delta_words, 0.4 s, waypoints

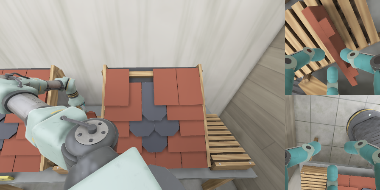R 510 266 -338, 0 100 0, -93 0 36, 41, tips 0 -29 147, 25 14 147, -25 14 147. L -443 556 512, 0 100 0, -2 0 100, 27, tips 0 22 146, 19 -11 146, -18 -10 146. Base. Head 56 38. Camera 1549, 0 62 79, 100 0 0

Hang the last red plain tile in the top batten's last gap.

R right 0 close 1i500500500m499500500 L down 30 open 3t500501500i501499501m498499500 B500500500 E500500
